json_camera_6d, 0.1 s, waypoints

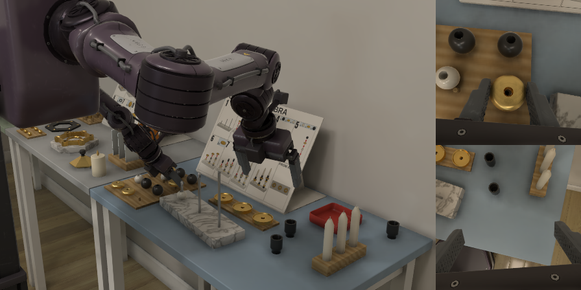R 113 62 1116, 23 72 65, 84 19 -51, 110. L -135 111 1656, 47 62 63, 63 26 -73, 43. Base. Camera 709, 0 -94 -34
{"right": {"position": [0.113, 0.062, 1.116], "rotation": [0.495, -0.662, 0.563, 0.837, 0.189, -0.513], "gripper": 0.110}, "left": {"position": [-0.135, 0.111, 1.656], "rotation": [0.617, -0.739, 0.270, 0.631, 0.260, -0.731], "gripper": 0.043}, "base": [0.000, 0.000, 0.000]}

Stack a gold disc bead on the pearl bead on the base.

{"right": {"position": [0.112, 0.062, 1.116], "rotation": [0.499, -0.660, 0.562, 0.835, 0.191, -0.516], "gripper": 0.110}, "left": {"position": [-0.125, 0.081, 1.601], "rotation": [0.612, -0.744, 0.268, 0.638, 0.264, -0.724], "gripper": 0.035}, "base": [0.000, 0.000, 0.001]}
